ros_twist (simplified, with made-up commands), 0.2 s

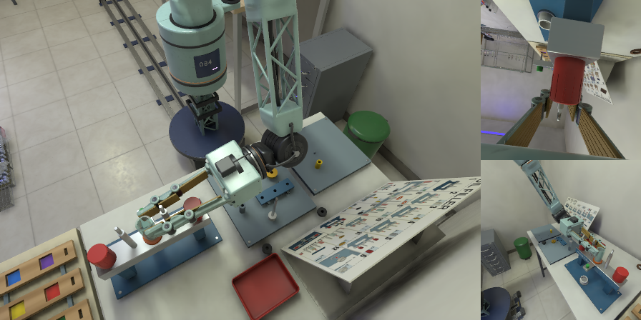R 840 -458 194, 0 -99 -13, 100 0 -1, 34. Base. Camera 1126 -412 764, -48 28 -83, 50 86 0

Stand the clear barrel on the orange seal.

twist: {linear: {x: 0.000, y: 0.000, z: 0.000}, angular: {x: 0.00, y: 0.00, z: 0.00}}
gripper: {position: 0.045}
cmd_vel: {linear: {x: 0.000, y: 0.000}, angular: {z: 0.00}}
